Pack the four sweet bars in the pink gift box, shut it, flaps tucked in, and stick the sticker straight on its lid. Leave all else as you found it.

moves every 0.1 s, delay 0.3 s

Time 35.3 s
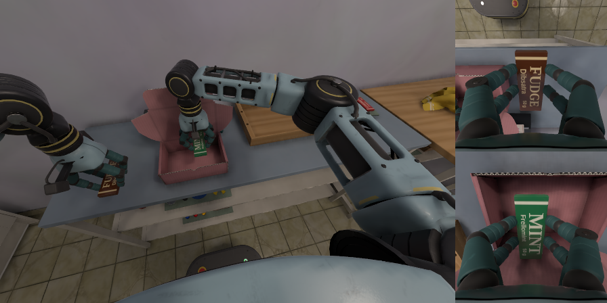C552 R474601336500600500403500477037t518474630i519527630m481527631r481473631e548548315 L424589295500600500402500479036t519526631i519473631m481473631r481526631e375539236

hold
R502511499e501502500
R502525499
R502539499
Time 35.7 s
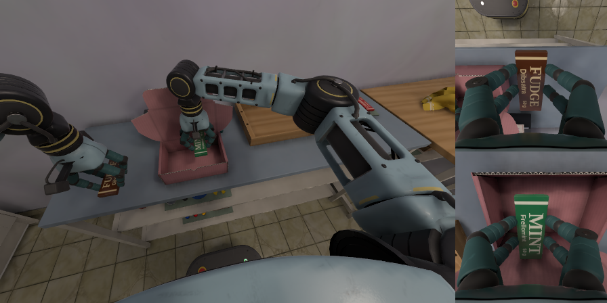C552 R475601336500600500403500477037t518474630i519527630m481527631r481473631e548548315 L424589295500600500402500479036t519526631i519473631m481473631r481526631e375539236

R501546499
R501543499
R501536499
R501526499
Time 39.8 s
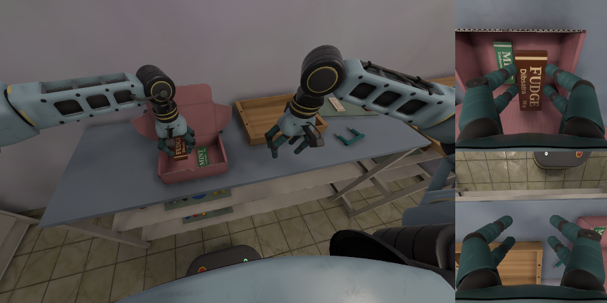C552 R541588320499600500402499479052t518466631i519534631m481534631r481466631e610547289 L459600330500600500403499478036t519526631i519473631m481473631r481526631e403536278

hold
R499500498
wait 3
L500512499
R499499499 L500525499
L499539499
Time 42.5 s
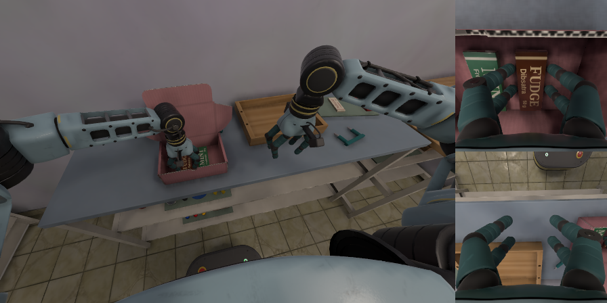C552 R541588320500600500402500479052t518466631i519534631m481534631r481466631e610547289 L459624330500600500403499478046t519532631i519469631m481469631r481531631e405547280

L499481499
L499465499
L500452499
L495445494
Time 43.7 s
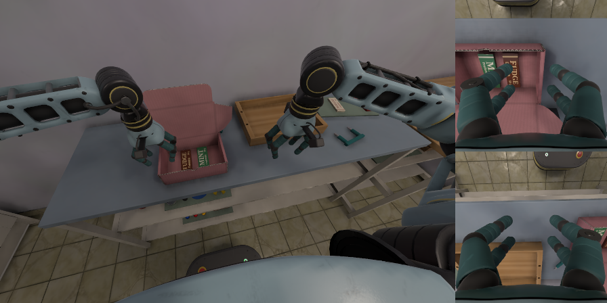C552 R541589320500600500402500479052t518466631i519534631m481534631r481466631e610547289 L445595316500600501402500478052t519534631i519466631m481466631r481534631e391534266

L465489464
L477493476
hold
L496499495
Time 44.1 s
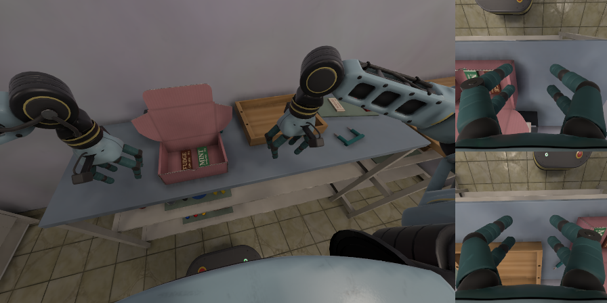C552 R541589320500600500402500479052t518466631i519534631m481534631r481466631e610547290 L428590299501600501402501479052t519534631i519466631m481466631r481534631e377537244

hold
hold
hold
B500499500
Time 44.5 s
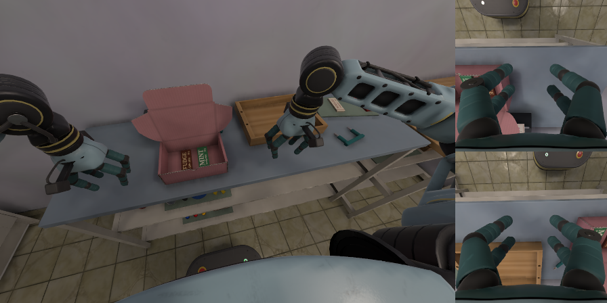C552 R541589320500600500402500479052t518466631i519534631m481534631r481466631e610547290 L424589295500600500402500479052t519534631i519466631m481466631r481534631e375540236

B501494500
B501488500
B502481500
B503475500
B503469500
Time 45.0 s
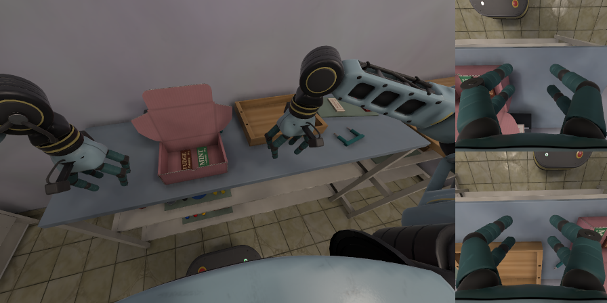C552 R541588320500600500402500479052t518466631i519534631m481534631r481466631e611547290 L424589295500600500402500479052t519534631i519466631m481466631r481534631e375540237

B504463500
B504457501
B505453501
B505448500
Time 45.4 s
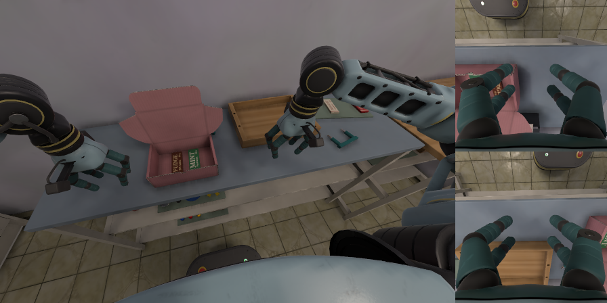C552 R541589320500600500402500479052t518466631i519534631m481534631r481466631e612547290 L424589295500600500402500479052t519534631i519466631m481466631r481534631e377540237

B506444500
B506440501
B507436501
B507433500
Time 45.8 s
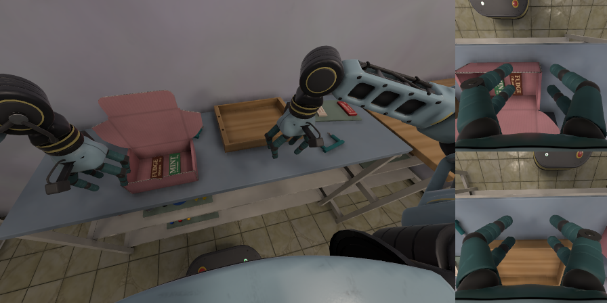C552 R541588320500600500402500479052t518466631i519534631m481534631r481466631e610547290 L424589295500600500402500479052t519534631i519466631m481466631r481534631e375540237

B507431500
B507430501
B507429501
B507428501
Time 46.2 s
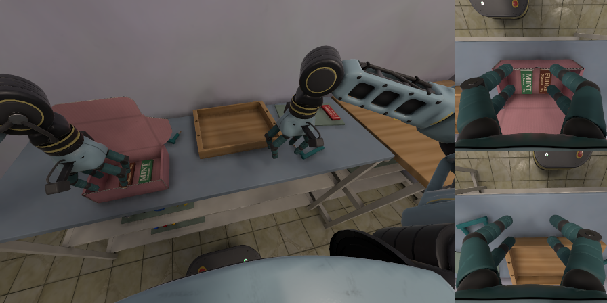C552 R541589320500600500402500479052t518466631i519534631m481534631r481466631e610547290 L424589295500600500402500479052t519534631i519466631m481466631r481534631e375540237

B508428500
B508429500
B507431501
B507432501
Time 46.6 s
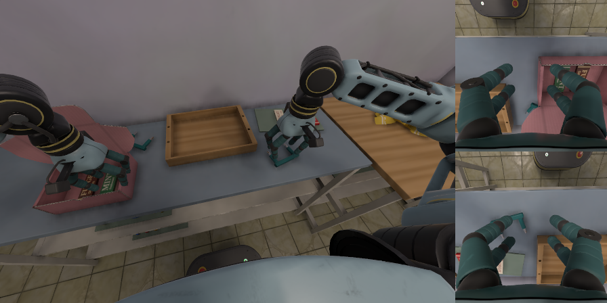C552 R541589320500600500402500479052t518466631i519534631m481534631r481466631e610547290 L424589295500600500402500479052t519534631i519466631m481466631r481534631e375540237

B507434500
B507437500
B506441501
B505445501
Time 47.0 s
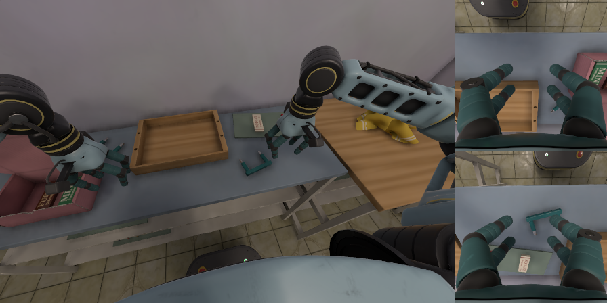C552 R541589320500600500402500479052t518466631i519534631m481534631r481466631e610547290 L424589295500600500402500479052t519534631i519466631m481466631r481534631e375540237

B505449500
B505454500
B504460500
B504465501
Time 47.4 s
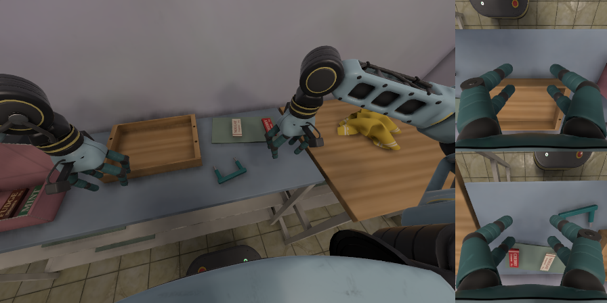C552 R541589320500600500402500479052t518466631i519534631m481534631r481466631e610547289 L424589295500600500402500479052t519534631i519466631m481466631r481534631e374540236

B503471501
B502477500
B502483500
B501489500
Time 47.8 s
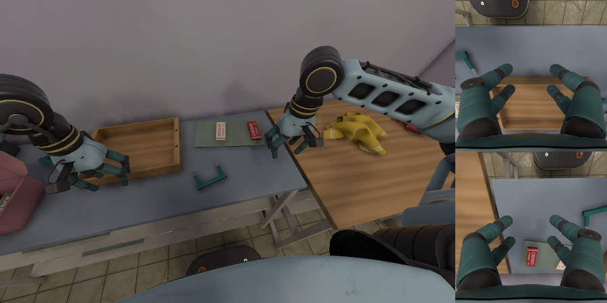C552 R541589320500600500402500479052t518466631i519534631m481534631r481466631e609547289 L424589295500600500402500479052t519534631i519466631m481466631r481534631e374540236

hold
hold
B501499500
B501498500
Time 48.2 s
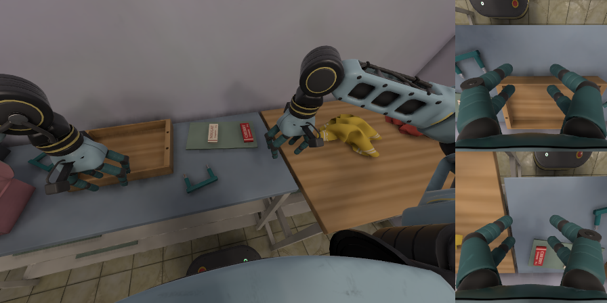C552 R541589320500600500402500479052t518466631i519534631m481534631r481466631e609547289 L424589295500600500402500479052t519534631i519466631m481466631r481534631e374540236

B500497500
B500496500
B501495500
B501494500
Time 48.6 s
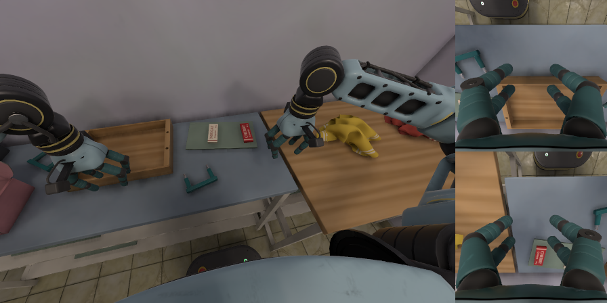C552 R541588320500600500402500479052t518466631i519534631m481534631r481466631e611547290 L424589295500600500402500479052t519534631i519466631m481466631r481534631e375540237

B500493500
B500493500
B501492500
B501491500
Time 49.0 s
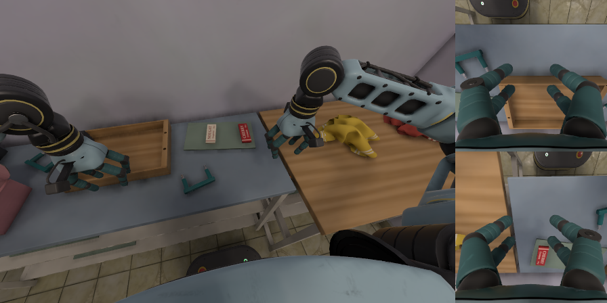C552 R541589320500600500402500479052t518466631i519534631m481534631r481466631e610547290 L424589295500600500402500479052t519534631i519466631m481466631r481534631e375540237

B501491500
B501491500
B501490500
B501489501
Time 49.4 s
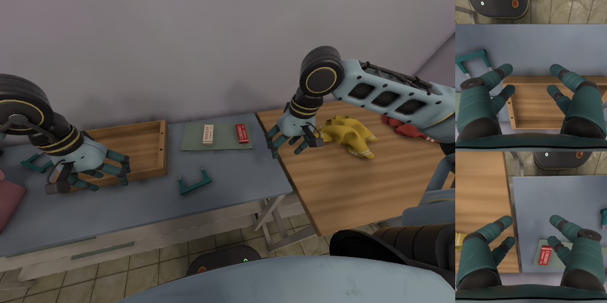C552 R541589320500600500402500479052t518466631i519534631m481534631r481466631e610547290 L424589295500600500402500479052t519534631i519466631m481466631r481534631e375540237

B501489501
B501490500
B501490500
B501489500
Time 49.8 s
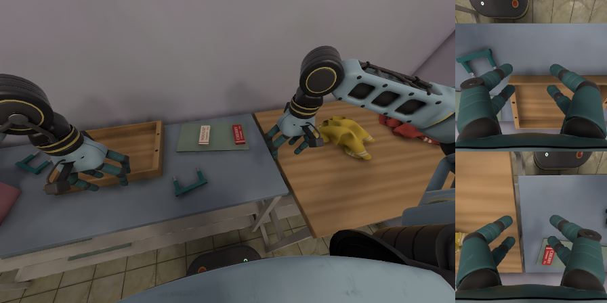C552 R541589320500600500402500479052t518466631i519534631m481534631r481466631e610547290 L424589295500600500402500479052t519534631i519466631m481466631r481534631e375540237

B501489500
B501490500
B502490500
B501490500
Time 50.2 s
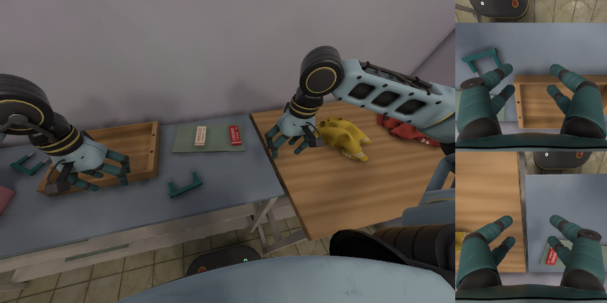C552 R541589320500600500402500479052t518466631i519534631m481534631r481466631e610547290 L424589295500600500402500479052t519534631i519466631m481466631r481534631e375540237

B501490500
B501491500
B501492500
B501492500
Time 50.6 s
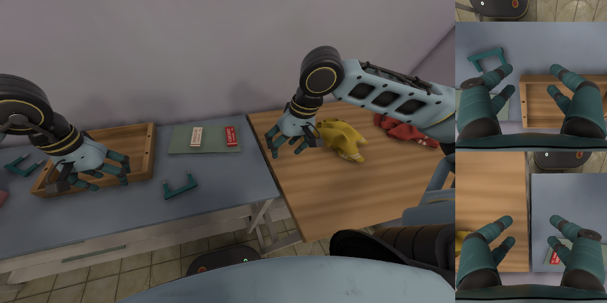C552 R541589320500600500402500479052t518466631i519534631m481534631r481466631e610547290 L424589295500600500402500479052t519534631i519466631m481466631r481534631e375540237

B501493500
B501494500
B500494500
B500495500
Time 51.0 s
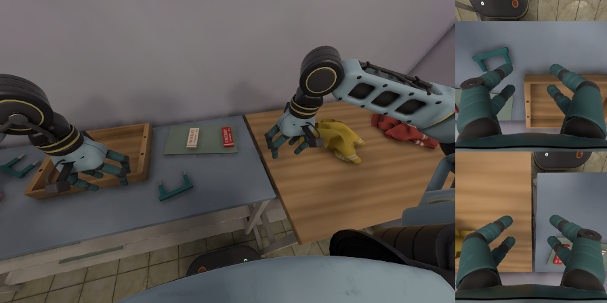C552 R541589320500600500402500479052t518466631i519534631m481534631r481466631e610547290 L424589295500600500402500479052t519534631i519466631m481466631r481534631e375540237

B500496500
B501497500
hold
B500499500
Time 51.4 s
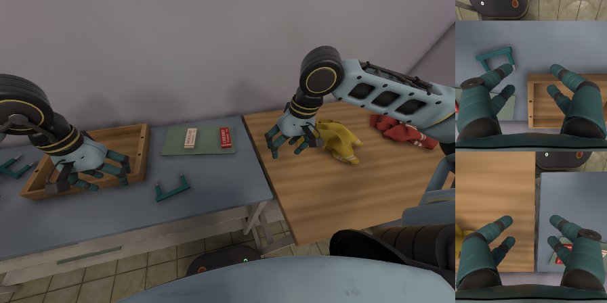C552 R541589320500600500402500479052t518466631i519534631m481534631r481466631e610547290 L424589295500600500402500479052t519534631i519466631m481466631r481534631e375540237

hold
hold
hold
hold
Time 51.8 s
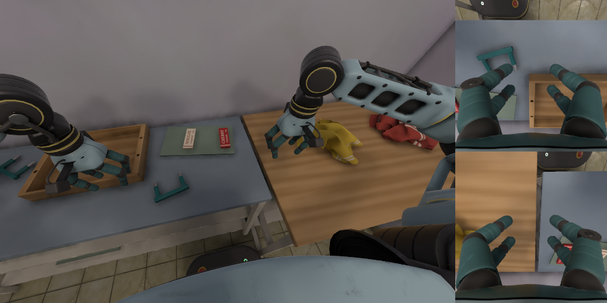C552 R541589320500600500402500479052t518466631i519534631m481534631r481466631e610547289 L424589295500600500402500479052t519534631i519466631m481466631r481534631e375540236

hold
hold
hold
hold
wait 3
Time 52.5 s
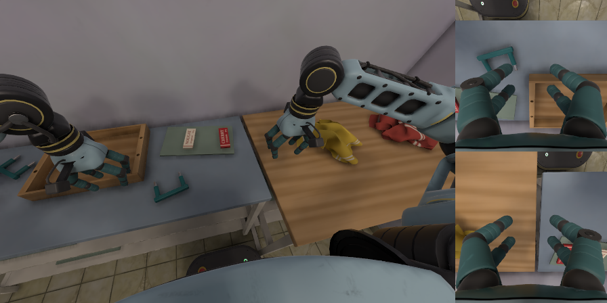C552 R541589320500600500402500479052t518466631i519534631m481534631r481466631e610547290 L424589295500600500402500479052t519534631i519466631m481466631r481534631e375540237

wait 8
R492503507t500499500i500501500m500501500r500499500
R483507516500501500500
R471511527500502500500
R463514535
R457516540501503500500
R455517542501503500500
R454518543501503501500e450501531
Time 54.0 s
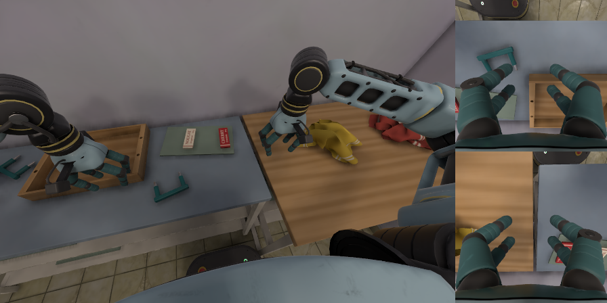C552 R536591325500600499402500480054t518465631i519535631m481535631r481465631e605547295 L424589295500600500402500479052t519534631i519466631m481466631r481534631e375540237

R454518543502503501500e449504527
R454518544502503501500e446503523
R455517543502503501500
R456517542502503501500
